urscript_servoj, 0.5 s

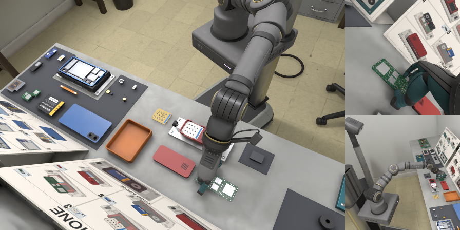R joints 109 -66 118 60 55 44 1, 542 406 3, 0 0 -100, 94 34 0, 24, tips 14 14 91, 14 63 92, 5 37 54. Torso joints 468. Base. Camera 696 548 626, -28 -48 -83, -79 61 -9
servoj([1.9001, -1.1510, 2.0565, 1.0400, 0.9520, 0.7650, 0.0174])
rq_move(181)
set_thumb([0.014, 0.014, 0.091])
set_index([0.014, 0.063, 0.092])
set_middle([0.005, 0.037, 0.054])
set_torso([0.468])
set_base([0.000, 0.000, 0.0000])

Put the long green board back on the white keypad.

servoj([1.8149, -0.9675, 1.9930, 1.2136, 0.9063, 0.8323, -0.0859])
rq_move(228)
set_thumb([0.015, 0.030, 0.086])
set_index([0.016, 0.046, 0.085])
set_middle([0.005, 0.038, 0.053])
set_base([0.000, 0.000, 0.0001])
